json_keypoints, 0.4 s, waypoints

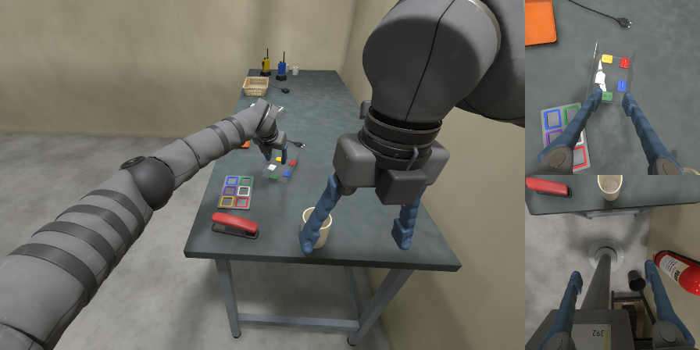R 327 -94 313, 0 0 -100, 17 -99 0, 124. L 810 50 112, 50 -14 -85, -28 -96 0, 42. Camera 105 11 598, 77 10 -63, 13 -99 0
{"right": {"points": [326.9, -94.0, 433.2, 314.8, -23.0, 313.1, 339.1, -165.0, 313.2]}, "left": {"points": [749.2, 67.5, 214.4, 801.0, 20.7, 112.0, 818.1, 79.7, 112.2]}}

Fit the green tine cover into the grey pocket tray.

{"left": {"points": [756.6, 65.5, 198.5, 808.5, 18.7, 96.2, 825.7, 77.8, 96.4]}}
